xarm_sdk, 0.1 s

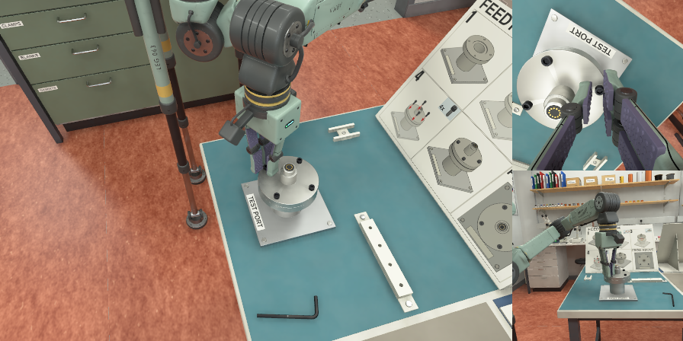R 644 61 104, 0 0 -100, -82 -57 0, 12. Base. Camera 1042 -26 591, -62 11 -78, 19 98 -2
arm.set_servo_cartesian([643.9, 60.9, 104.4, -180.0, 0.3, -55.2])
arm.set_gripper_position(85)
base.move(0.0, 0.0, 0.0)

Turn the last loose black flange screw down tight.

arm.set_servo_cartesian([635.2, 77.6, 104.4, -180.1, 0.1, -55.2])
base.move(-0.1, -0.1, 0.0)
